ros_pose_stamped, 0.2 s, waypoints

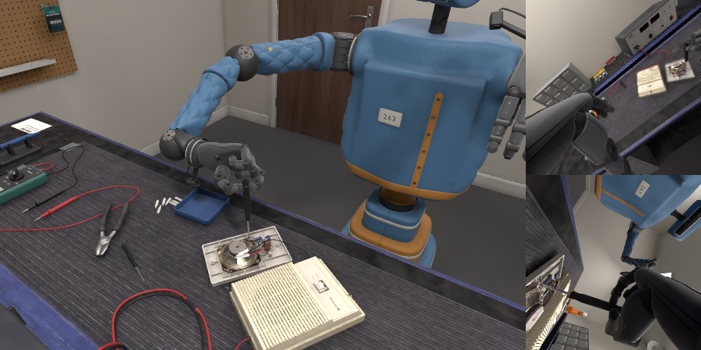R 653 -177 144, 59 80 -13, -77 60 22, 0, tips 17 35 107, 25 56 110, 6 45 64, -14 43 56. L 439 201 280, 0 0 -100, -100 0 0, 96, tips 17 13 122, 29 -106 123, 6 -107 125, -18 -107 121. Camera 1105 159 548, -70 -46 -55, -55 83 0
right_pose: {position: {x: 0.6530, y: -0.1771, z: 0.1436}, orientation: {x: -0.263, y: 0.704, z: 0.362, w: 0.552}}
right_gripper: {position: 0.0000}
right_thumb: {thumb_x: 0.0171, thumb_y: 0.0346, thumb_z: 0.1073}
right_index: {index_x: 0.0247, index_y: 0.0555, index_z: 0.1096}
right_middle: {middle_x: 0.0056, middle_y: 0.0448, middle_z: 0.0637}
right_ring: {ring_x: -0.0136, ring_y: 0.0432, ring_z: 0.0564}
left_pose: {position: {x: 0.4392, y: 0.2013, z: 0.2800}, orientation: {x: 0.708, y: -0.707, z: -0.002, w: 0.001}}
left_gripper: {position: 0.0960}
left_thumb: {thumb_x: 0.0169, thumb_y: 0.0126, thumb_z: 0.1220}
left_index: {index_x: 0.0291, index_y: -0.1060, index_z: 0.1235}
left_middle: {middle_x: 0.0056, middle_y: -0.1069, middle_z: 0.1246}
left_ring: {ring_x: -0.0180, ring_y: -0.1070, ring_z: 0.1210}

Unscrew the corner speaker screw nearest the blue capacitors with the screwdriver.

right_pose: {position: {x: 0.6532, y: -0.1780, z: 0.1480}, orientation: {x: -0.232, y: 0.714, z: 0.342, w: 0.565}}
right_thumb: {thumb_x: 0.0200, thumb_y: 0.0411, thumb_z: 0.1058}
right_index: {index_x: 0.0237, index_y: 0.0455, index_z: 0.1021}
right_middle: {middle_x: 0.0056, middle_y: 0.0448, middle_z: 0.0627}
right_ring: {ring_x: -0.0135, ring_y: 0.0433, ring_z: 0.0564}
left_pose: {position: {x: 0.4390, y: 0.2012, z: 0.2801}, orientation: {x: 0.707, y: -0.707, z: -0.001, w: 0.000}}
